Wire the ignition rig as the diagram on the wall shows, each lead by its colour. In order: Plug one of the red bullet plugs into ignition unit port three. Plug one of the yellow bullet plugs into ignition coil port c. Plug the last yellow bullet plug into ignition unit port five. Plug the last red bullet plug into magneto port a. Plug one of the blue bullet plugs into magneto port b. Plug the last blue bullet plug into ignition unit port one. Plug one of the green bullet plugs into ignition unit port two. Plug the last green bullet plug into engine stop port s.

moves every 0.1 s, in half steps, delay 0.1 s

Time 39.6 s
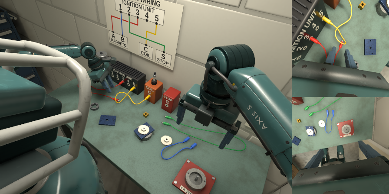C544 R539599318500600499579500439110e554556245 L461652414535593487465500406028e373594393

L499536498
L500512500500502500500
L500500500
hold
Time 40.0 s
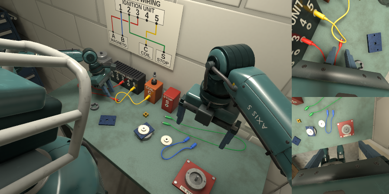C544 R539599318500600499579500439110e554556245 L461657414535593485461500408028e373595394

hold
L506516499
L510532497
L514536497
L517530493
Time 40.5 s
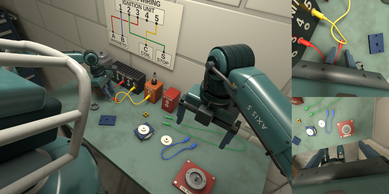C544 R539599318500600499579500439110e554556245 L462661414534593485461500408028e375597395

L517520493
L515512494
L511508496
L507504496
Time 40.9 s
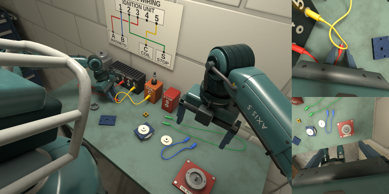C544 R539599318500600499579500439110e554556245 L466665412534593485461500408028e378597396

hold
hold
hold
L500500500500500500472
hold
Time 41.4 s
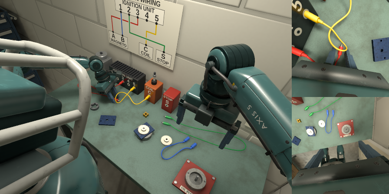C544 R539599318500600499579500439110e554556245 L467665412534593485461500408028e378597396

hold
hold
hold
hold
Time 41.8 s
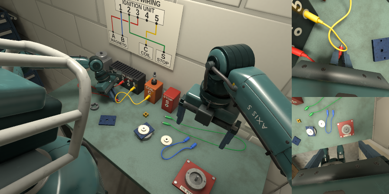C544 R539599318500600499579500439110e554556245 L467665412534593485461500408011e379597396

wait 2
L476488511
L451472523500496500500
L441448526500486500500e448490476
L443430529500474500500e445482471
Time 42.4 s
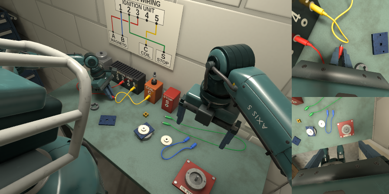C544 R539599318500600499579500439110e554556245 L458659416535593487465500406011e371597393

L443426541500460500500
L439434554500448500500
L437448569500440500500
L439462577498434501500
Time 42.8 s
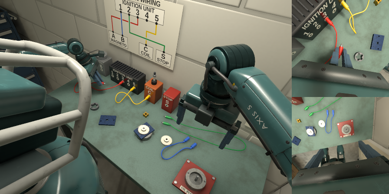C544 R539599318500600499579500439110e554556245 L445645428538593501502500400011e361596387

L440478581500432500500
L440492581500434500500
L438508582500434500500
L440522581500434500500e500500500
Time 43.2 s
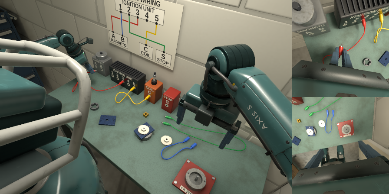C544 R539599318500600500579500439110e554556245 L432643446532593519551500414011e358597385

L450538575502440499500e507496505
L462546569503450501500
L485552552501472502500
L506548531500490500500
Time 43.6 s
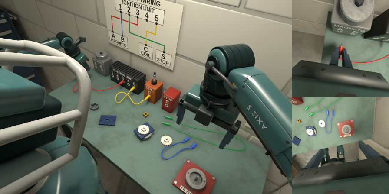C544 R539599318500600500579500439110e554556245 L424652460523593529578500438011e362597388

L510530515
hold
L502500499
hold
hold
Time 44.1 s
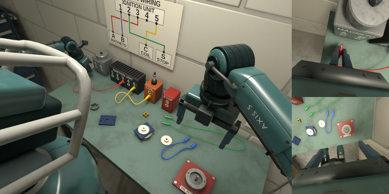C544 R539599318500600499579500439110e554556245 L425656462523593530579500439011e364597389

L504500511
L509498520499498503500
L514498522
L516500521500500500500
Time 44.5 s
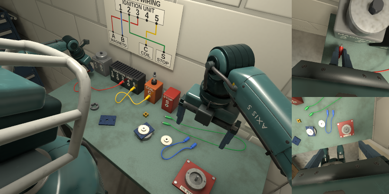C544 R539599318500600499579500439110e554556245 L427656466522593529579500439011e368596391

L515500519
L514498517502500499500
L520496519
L523494526504500498500
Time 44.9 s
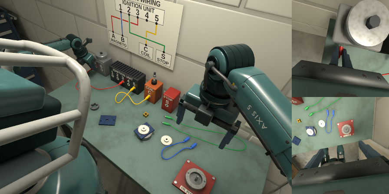C544 R539599317500600500579500439110e554556246 L429656469522593528579500439011e373596394

L522494524
L520494519
hold
hold
L508496507
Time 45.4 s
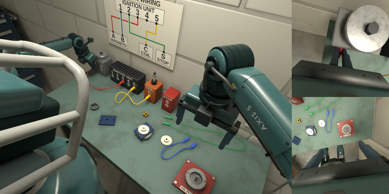C544 R538598317500600500579500439110e554556245 L430656470521594528580500439011e375596394

L500500500
L501500497506502494500
hold
hold
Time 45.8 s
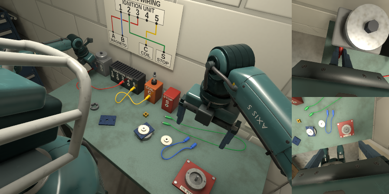C544 R539599318500600499579500439110e554556245 L430656470523592531579500439011e372597393

L504498500500500500517
hold
L503500501
hold
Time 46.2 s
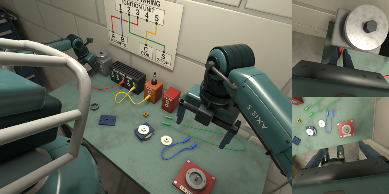C544 R539599318500600499579500439110e554556245 L430656470523592531579500439026e372597393

hold
hold
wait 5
L497498499
hold
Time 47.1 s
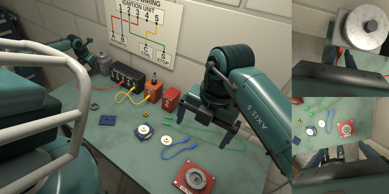C544 R539599318500600499579500439110e554556245 L430656470523592531579500439028e372597393

L500500500
hold
R504502498500502500500 L499496498e499492498
R523510487504510498500 L494472489e485488490
R543520474506520494500e520534462 L494448476e476486486
